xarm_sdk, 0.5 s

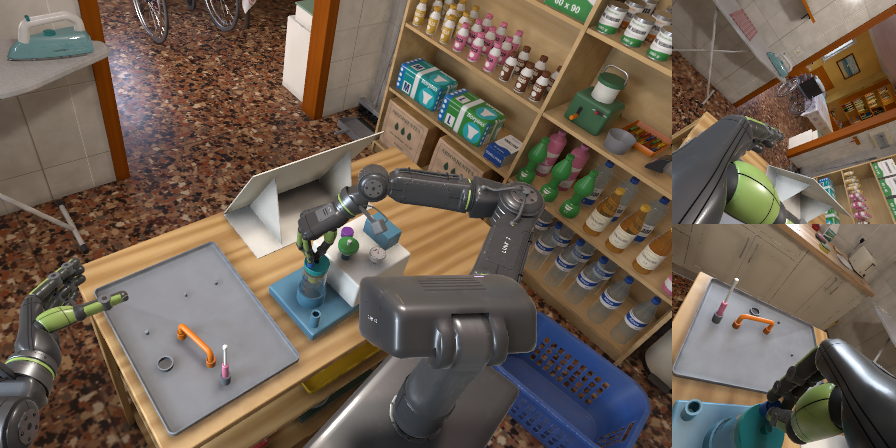R 415 -270 211, 2 6 -100, 53 85 6, 0, tips 15 34 125, 24 51 126, 6 43 124, -10 42 58, -21 41 52. L 483 161 433, 7 -100 0, -97 -7 25, 96, tips 15 12 123, 21 -106 124, 4 -106 125, -13 -107 122, -28 -104 102. Base. Camera -7 330 1060, 38 -60 -71, -75 -65 15
right.set_servo_cartesian([415.4, -269.6, 210.8, 176.6, -0.6, 148.2])
right.set_gripper_position(0)
right.move_thumb(15.2, 33.9, 124.8)
right.move_index(24.2, 50.7, 125.9)
right.move_middle(5.7, 42.9, 123.6)
right.move_ring(-10.2, 41.9, 57.8)
right.move_little(-21.4, 40.8, 52.3)
left.set_servo_cartesian([482.7, 161.4, 432.5, 90.5, -75.6, 3.7])
left.set_gripper_position(850)
left.move_thumb(15.1, 12.0, 123.1)
left.move_index(21.1, -105.6, 124.2)
left.move_middle(4.0, -106.2, 125.3)
left.move_ring(-12.6, -106.9, 121.5)
left.move_little(-28.1, -104.4, 102.2)
base.move(0.0, 0.0, 0.0)

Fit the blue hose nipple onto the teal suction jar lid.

right.set_servo_cartesian([414.8, -268.3, 192.7, 176.6, -0.6, 148.2])
right.set_gripper_position(3)
right.move_thumb(18.1, 45.3, 120.8)
right.move_index(21.3, 41.4, 121.9)
right.move_middle(5.7, 41.9, 122.6)
right.move_ring(-10.2, 42.9, 56.8)
right.move_little(-21.3, 41.2, 51.6)
left.set_servo_cartesian([482.2, 161.9, 432.6, 90.4, -75.6, 3.9])
